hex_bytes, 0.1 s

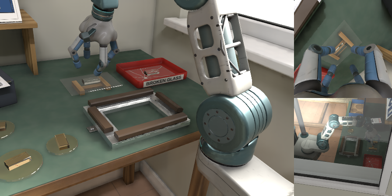R -149 314 797, -22 96 19, -50 -28 82, 69, tips 0 -44 158, 44 0 158, 0 44 157, -44 0 158. Camera 1203, 4 47 88, 100 -8 0

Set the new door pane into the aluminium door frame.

8098008198327EB7FF926800800800800800800800800800800800800
